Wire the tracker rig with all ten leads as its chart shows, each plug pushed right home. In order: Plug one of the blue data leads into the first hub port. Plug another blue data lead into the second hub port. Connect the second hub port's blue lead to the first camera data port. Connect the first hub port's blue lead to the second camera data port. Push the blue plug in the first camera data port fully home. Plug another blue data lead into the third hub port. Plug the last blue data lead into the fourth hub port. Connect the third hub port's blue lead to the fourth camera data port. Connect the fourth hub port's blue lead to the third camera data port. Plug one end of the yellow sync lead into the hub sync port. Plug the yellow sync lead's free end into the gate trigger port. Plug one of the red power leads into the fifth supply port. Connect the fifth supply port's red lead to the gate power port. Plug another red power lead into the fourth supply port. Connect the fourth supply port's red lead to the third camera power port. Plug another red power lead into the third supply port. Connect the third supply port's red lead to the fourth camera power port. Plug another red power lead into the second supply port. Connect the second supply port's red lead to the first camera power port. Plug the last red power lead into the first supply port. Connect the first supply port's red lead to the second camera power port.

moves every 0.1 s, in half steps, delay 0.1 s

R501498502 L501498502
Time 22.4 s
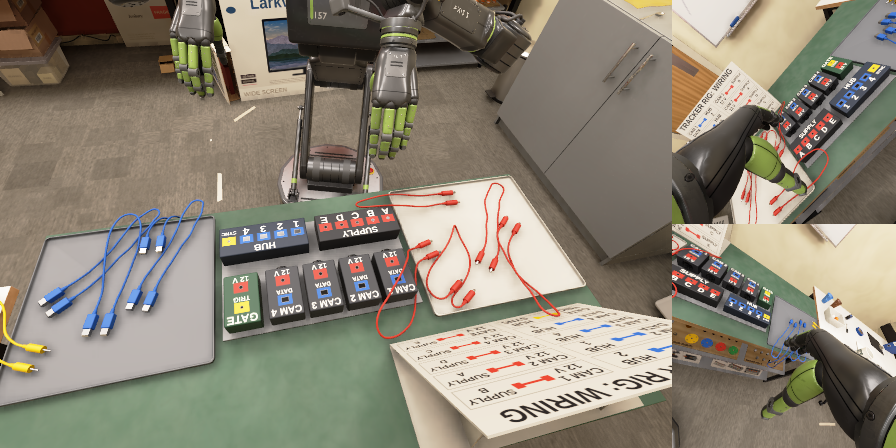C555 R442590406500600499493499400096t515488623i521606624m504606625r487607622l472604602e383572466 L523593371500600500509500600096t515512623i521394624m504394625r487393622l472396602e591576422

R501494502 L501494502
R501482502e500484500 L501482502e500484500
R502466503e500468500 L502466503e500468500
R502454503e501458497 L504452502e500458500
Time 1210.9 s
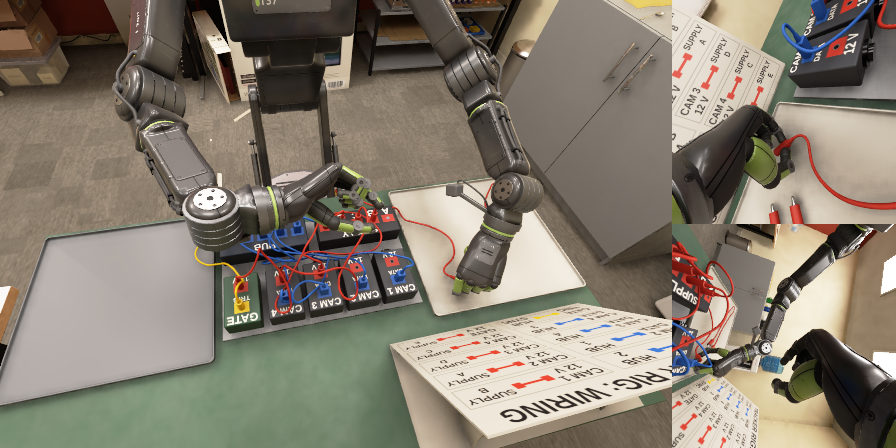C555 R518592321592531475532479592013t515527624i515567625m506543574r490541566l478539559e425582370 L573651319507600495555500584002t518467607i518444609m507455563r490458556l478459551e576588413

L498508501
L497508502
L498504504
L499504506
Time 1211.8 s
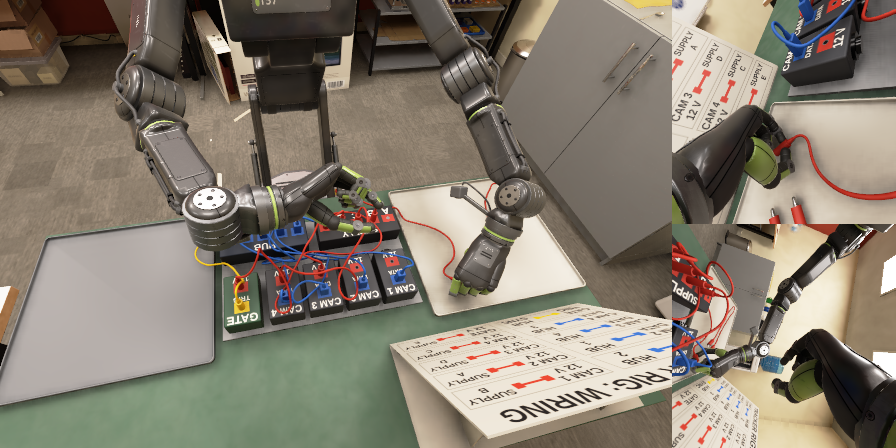C555 R518592321592531475532479592013t515527624i515567625m506543574r490541566l478539559e425582370 L573653319507600494559500581002t518467607i519444608m507455563r490458556l478459551e574588411

L498500504t500504500i499496500
Lt500504501i499496500
Lt500503500
Li500497501
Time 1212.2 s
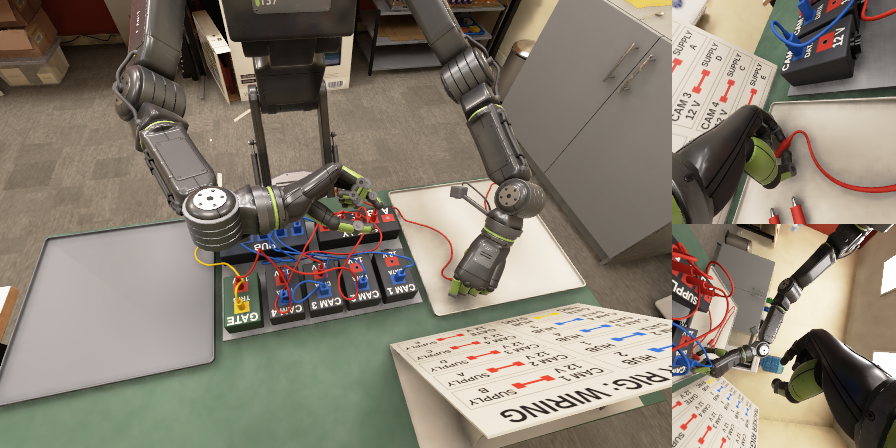C555 R518592321592531475532479592013t515527624i515567625m506543574r490541566l478539559e425582370 L573653319507600495559500581008t518471607i518441608m507455563r490458556l478459551e574588412

Lt500501499i500497501
hold
L499498503497500495500i499497501
L499498503489500483500
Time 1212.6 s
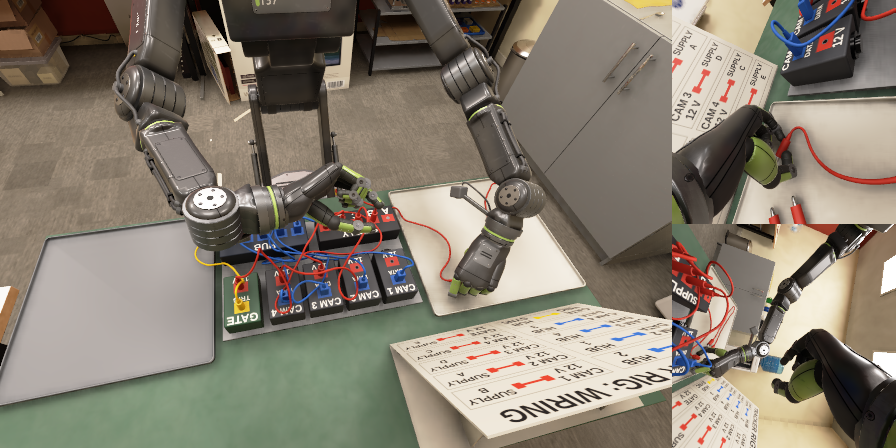C555 R518592321592531475532479592013t515527624i515567625m506543574r490541566l478539559e425582370 L573653319507600494559500581009t518472606i518440608m507455563r490458556l478459551e574588412

L499496503481500474500e527512535
L498498504477500470500
L498498504477500470500
L498498504478500469500t499499500i499500500m500501512r500502510l501502508
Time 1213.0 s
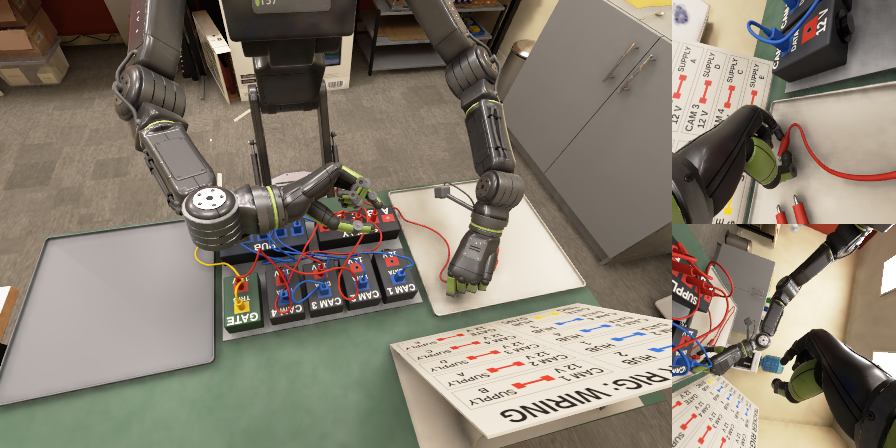C555 R518592321592531475532479592013t515527624i515567625m506543574r490541566l478539559e425582370 L573652319529593479559500581010t518472606i518438608m507455563r490458556l478459551e580591421

L497500502478500469500t500497499i501503499m500501510r500502509
L497500502478500471500t500495499i501505498m500500504r500501504l501501503
L498498504478502471500m500500497r500500497l500500498
L498498504478500469500r500500497l501500497
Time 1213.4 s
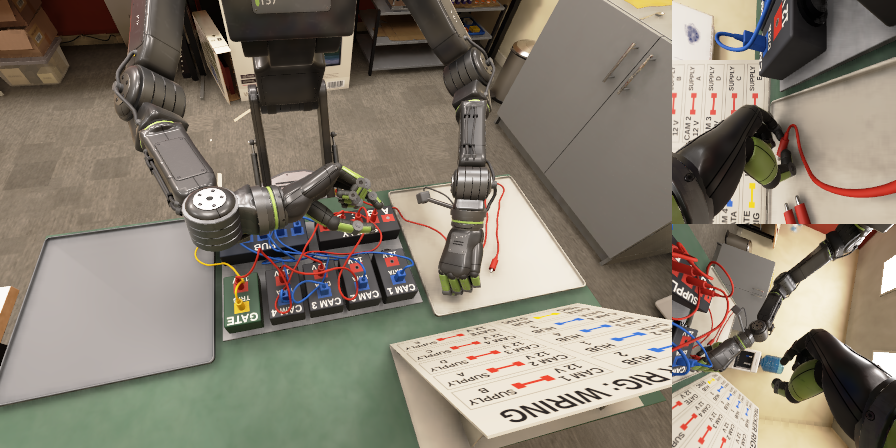C555 R518593321592531475532479592013t515527624i515567625m506543574r490541566l478539559e425582370 L574652318546582466559500581006t518469606i518440607m507456571r490460563l479461557e581595425

L497498502478500469500t500501501i500500501m500500497r500500497l500499498
L497498502477500470500m500499499r500499499
L497498502480500475500m500500502r500499501l500500501
L499500503491500485500i500501500m500500503r500500503l500501502
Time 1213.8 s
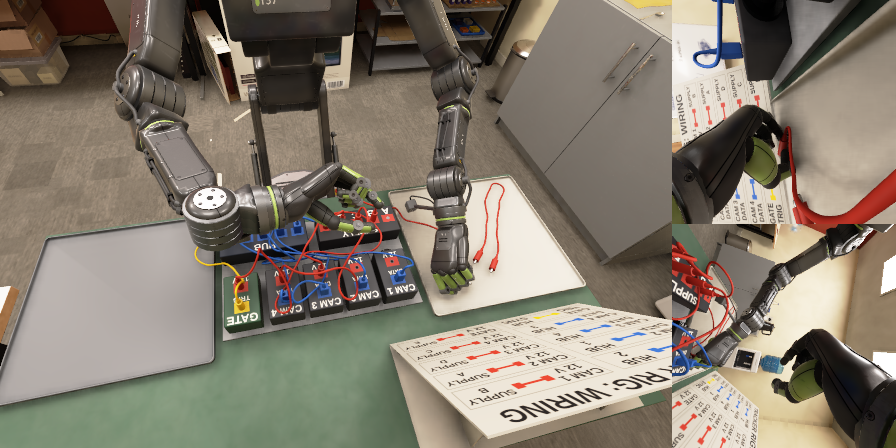C555 R518592321592531475532479592013t515527624i515567625m506543574r490541566l478539559e425582370 L574651318562564454559500581006t518469606i518441608m507456567r490459560l478460554e576602431

L501502502m500500503r500500503l501501503
Lm499500502
Lr500500502
Lm500500502l500500501
hold
Lt500498499i500502499m500500501
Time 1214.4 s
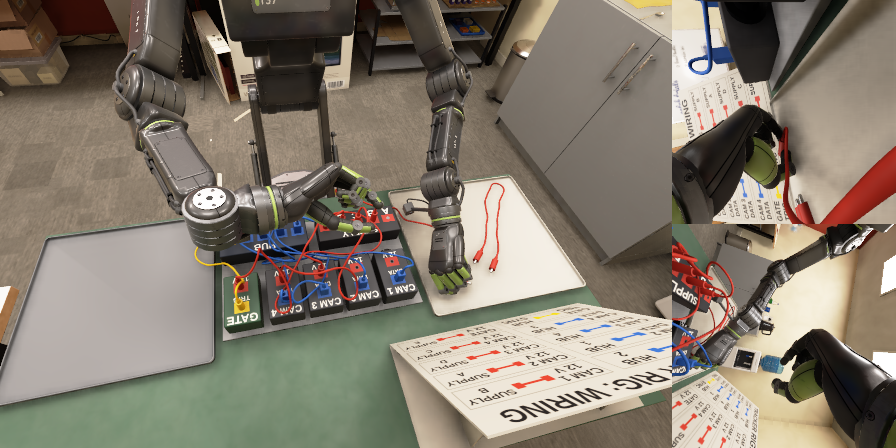C555 R518592321592531475532479592013t515527624i515567625m506543574r490541566l478539559e425581370 L574651318565560453559500581006t518469606i518441608m506457572r490459564l479461558e574605432

Lt501495498i501505498m500500497r500500497l500499498
hold
Lt500496499m500500497l501499497
L499500503i501505498m500500497r500500497l501499498
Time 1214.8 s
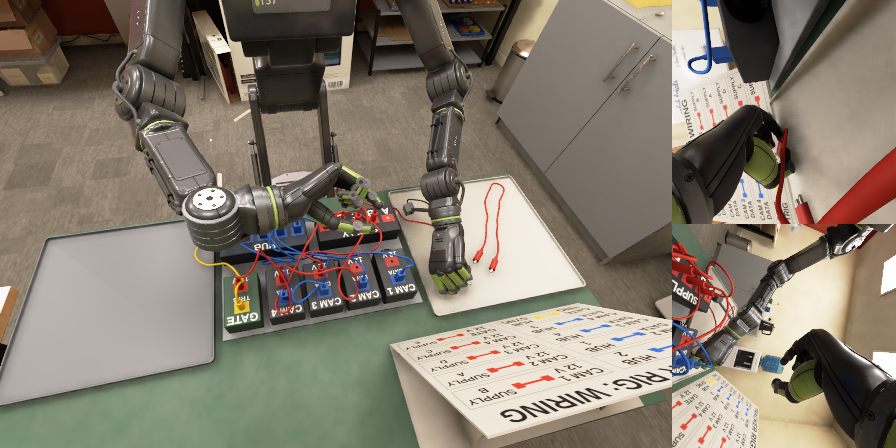C555 R518592321592531475532479592013t515527624i515567625m506543574r490541566l478539559e425581370 L574651318565560453559500581003t518467605i519442607m506457570r490459562l478460556e574605432

Lm500500497l501499498
Lt500497499m500500497r500499497l500500498
Lt500497499m500500497r500499497l500500498
hold
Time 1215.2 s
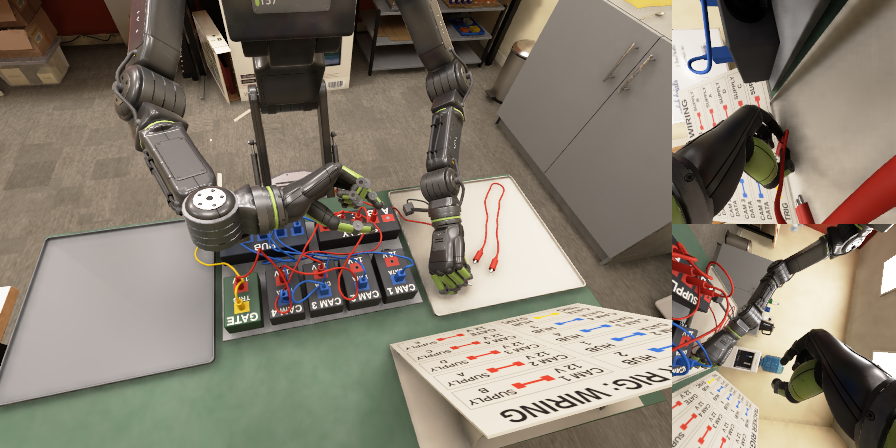C555 R518592321592531475532479592013t515527624i515567625m506543574r490541566l478539559e425582370 L574651318565560453559500581002t518466606i519442607m506457566r490459559l479459554e574605432

Lm500499498r500499498l500499498
hold
Lt501495498i501507498m500499499r500499499
L499496503t501493497i501509496
L499490503
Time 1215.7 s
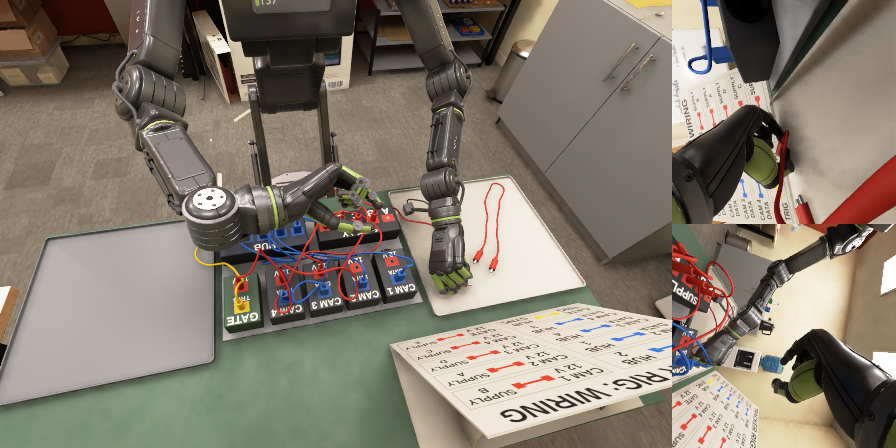C555 R518592321592531475532479592013t515527624i515567625m506543574r490541566l478539559e425582370 L574651318565560453559500581002t518466606i519443608m506455564r490458556l478458551e574605432

L501478502t501492497m500500499
L498464501t500495498i501506498
L498454501t501497499i501504499
L498450501m500500501
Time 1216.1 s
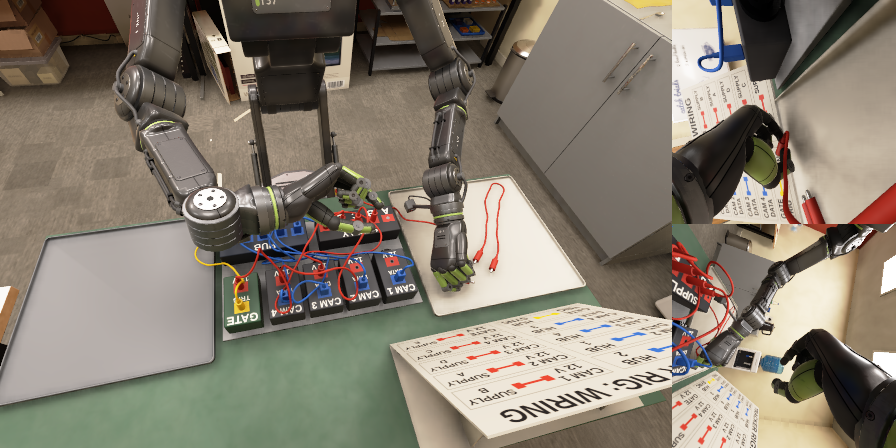C555 R518592321592531475532479592013t515527624i515567625m506543574r490541566l478539559e425582370 L574646318565560453559500581002t518466606i518443608m506455563r490458556l478458551e577603432

L499460503
L498474501t500496498i501505497r500500501
L498486501
hold
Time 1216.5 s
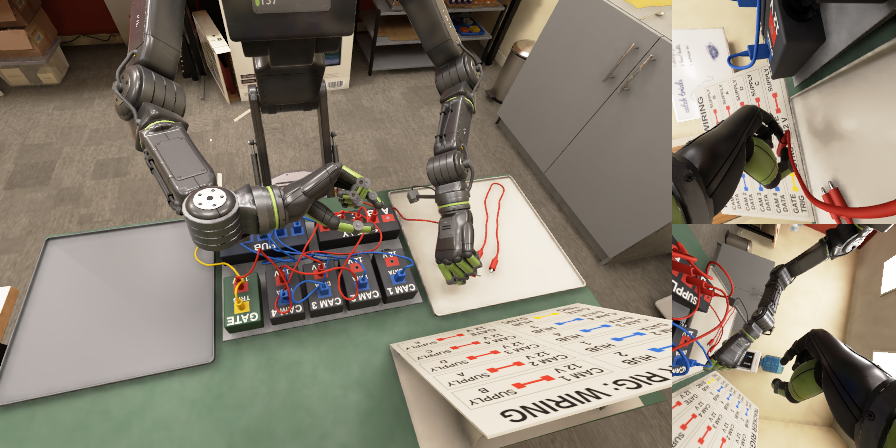C555 R518592321592531475532479592013t515527624i515567625m506543574r490541566l478539559e425582370 L574639318565560453559500581002t518466607i519443608m506455564r490458557l478458551e579601432

hold
R512500493500506500500 L499494503502496503500
R528504480500512500500 L500492504505492509500
R550510467500522500500 L503488505509486515500
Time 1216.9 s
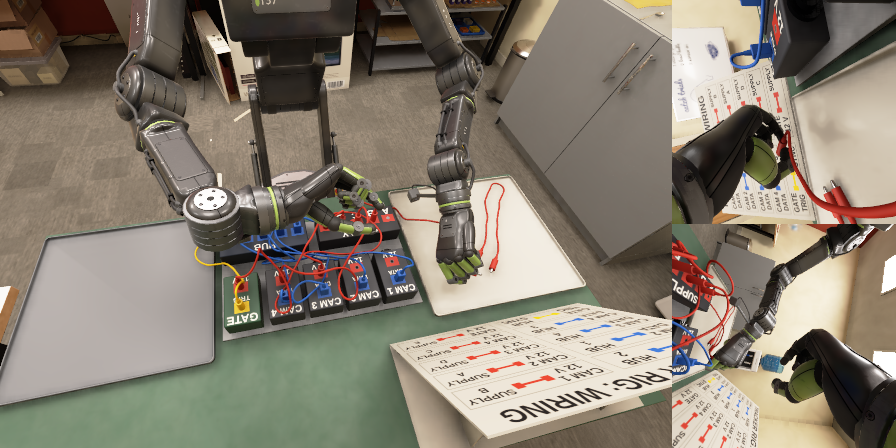C555 R520593320591531473535479591013t515527624i515567625m506543574r490541566l478539559e428581370 L574639318564562455557500582002t518466606i519443608m506455564r490458557l478458551e579601431

R568516453500530500500 L505486509513480520500
R575518446500532500500 L505484511513478525500
R574516449500532500500 L505484511514478527500
R557512463500526500500 L506484510511478526500
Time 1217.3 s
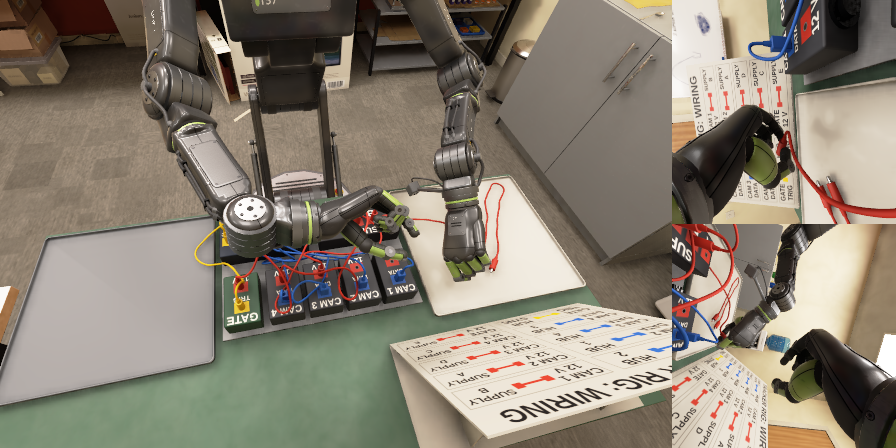C555 R533596310585531457550478584013t515527624i515567625m506543574r490541566l478539559e439579370 L575637320560574468547500588002t518466606i519443608m506455564r490458557l478458551e579599429

R535508476498518501500 L505486511511478526500
R513502487 L502484511511476526500
R502498499 L499484510509476525500
L495486510507476526500
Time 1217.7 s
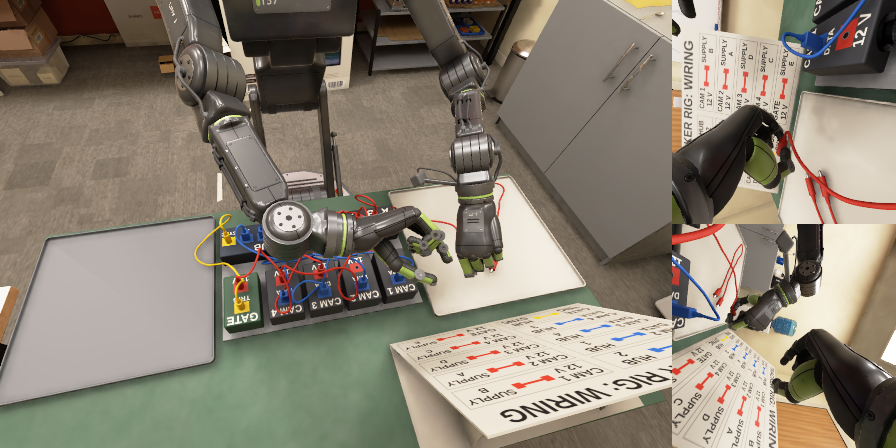C555 R542599303578531446561479576013t515527624i515567625m506543574r490541566l478539559e454571372 L576634323545588486529500596002t518466606i519443608m506455564r490458557l478458551e578598426

L493486511506474525500
L493486511503474524500
L491488512503474524500
L491488512501474525500
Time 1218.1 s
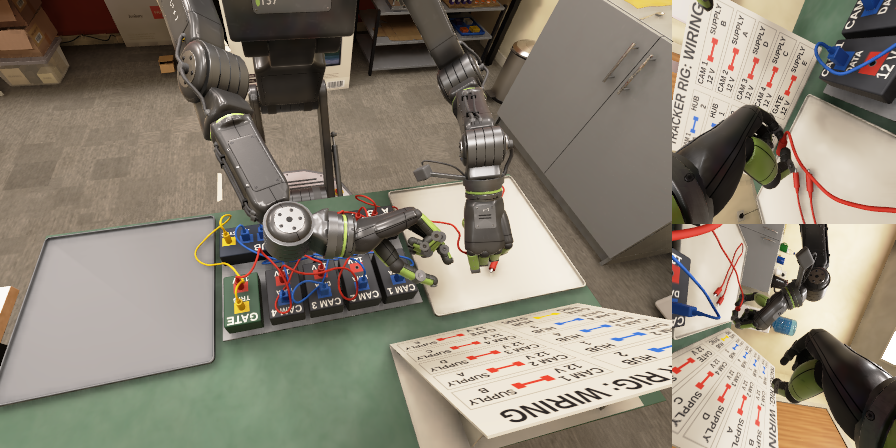C555 R542599303578531446561479576013t515527624i515567625m506543574r490541566l478539559e453571372 L575633325531595496512501599002t518466606i519443608m506455564r490458557l478458551e577598425

L491488512501474525500
L492488514500474526500
L492488514499474524500e499506506
L492488514497474525500e498506508
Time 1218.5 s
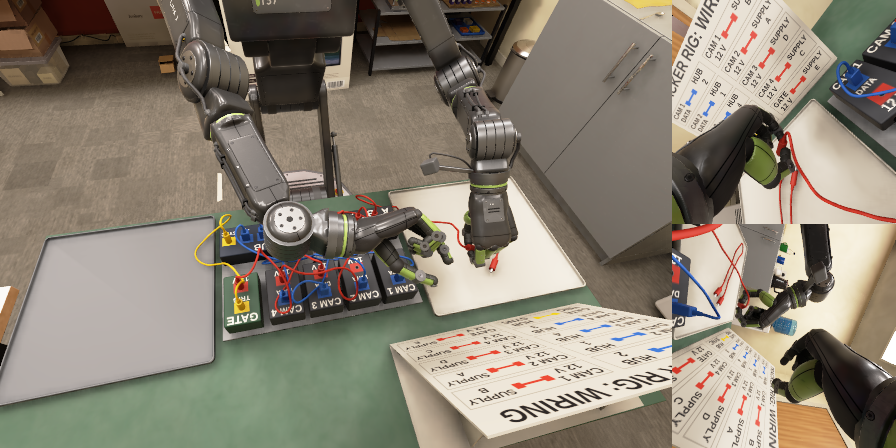C555 R542599303578531446561479576013t515527624i515567625m506543574r490541566l478539559e453571372 L573631328512599501492500600002t518466606i519443608m506455564r490458557l478458551e576600426

L492490514496474524500e496510512
L490490514494474525500
L491490515493474523500
L488490515491474524500
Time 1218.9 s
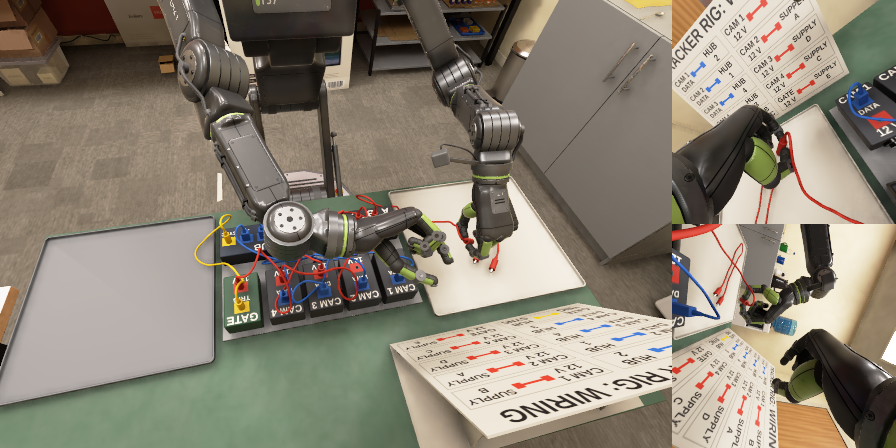C555 R542599303578531446561479576013t515527624i515567625m506543574r490541566l478539559e454571372 L571629331493600498472500596002t518466606i519443608m506455564r490458557l478458551e575602429

L485490514490474522500
L480492510490474522500
L474496507489474523500
L471498506486474523500
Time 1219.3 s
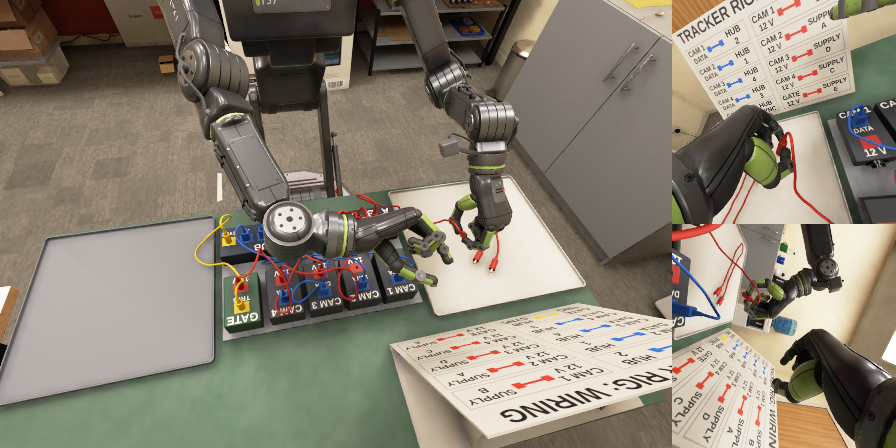C555 R542599303578531446561479576013t515527624i515567625m506543574r490541566l478539559e454571372 L567627333476596488454500589002t518466606i519443608m506455564r490458557l478458551e572607433

L469498507485474521500
L469498507484474519500
L469498507484476519500
L468498506483476518500
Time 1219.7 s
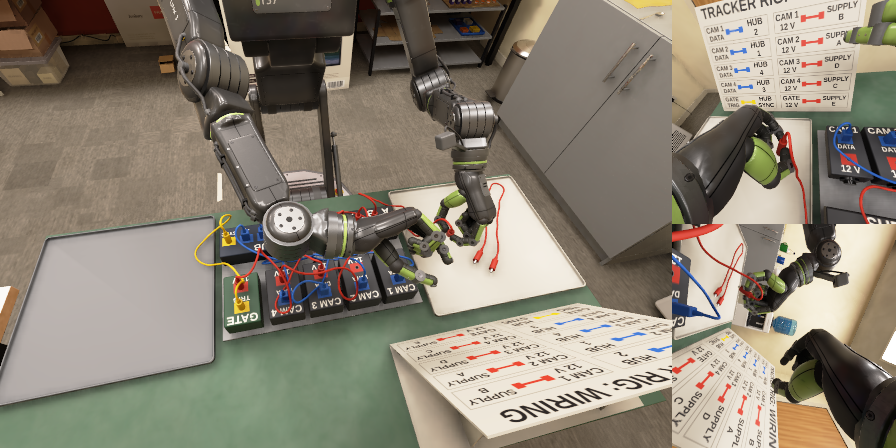C555 R542599303578531446561479576013t515527624i515567625m506543574r490541566l478539559e454571372 L560627333465589471437500578002t518466606i519443608m506455564r490458557l478458551e565613438

L466498507483474518500
L466498507482474516500
L466500507481474514500e456522527
L464504503484478512500e471514522
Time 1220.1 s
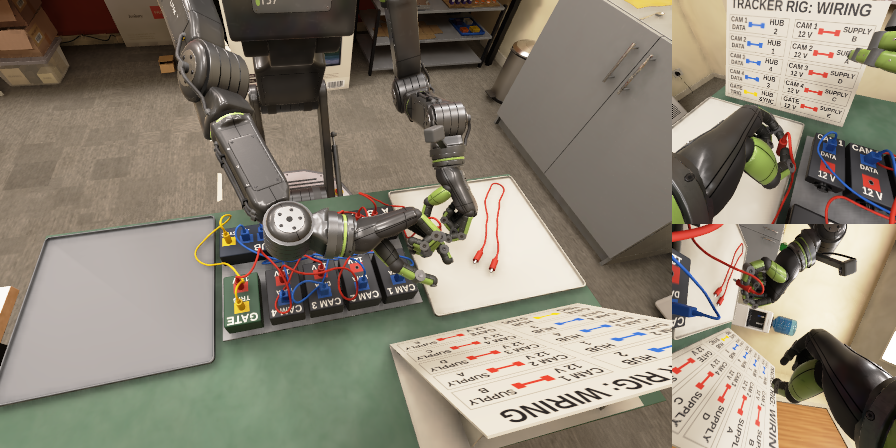C555 R542599303578531446561479576013t515527624i515567625m506543574r490541566l478539559e454571372 L554627334461579452423500564002t518466606i519443608m506455564r490458557l478458551e554620444

L464508499486482508500e479510515
L464512494490488506500e485506507
L460518492493492504500e488502500
L460518489495492503500e492500495
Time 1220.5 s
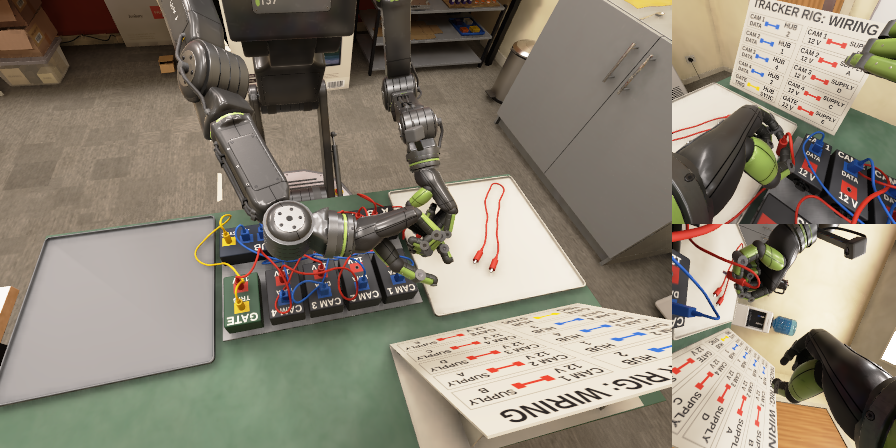C555 R542598303578531446561479576013t515527624i515567625m506543574r490541566l478539559e454571372 L546628333462570439415500553002t518466606i519443608m506455564r490458557l478458551e549622448

L464518492497492502500e493500493
L472512494496494500500e496500493
L481508495e499498494
L490504499e501498494
